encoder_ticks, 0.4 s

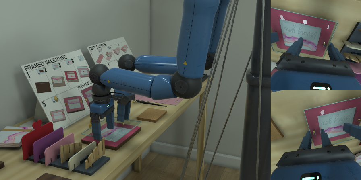R joints -27 1 93 8 -89 34, 409 -9 849, 3 18 -98, 12 98 18, 34. L joints -8 -1 96 5 -95 2, 427 143 848, -1 -9 -100, 11 99 -9, 85. Torso joints 777. Base. Camera -93 1279 1371, 32 -91 -28, -94 -33 0
1738,2063,3110,2144,1040,2440,34,1953,2040,3138,2110,971,2074,85,777,0,0,2048

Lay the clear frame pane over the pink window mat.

1737,2064,3104,2148,1049,2439,32,1951,2040,3135,2114,975,2073,84,777,0,0,2048
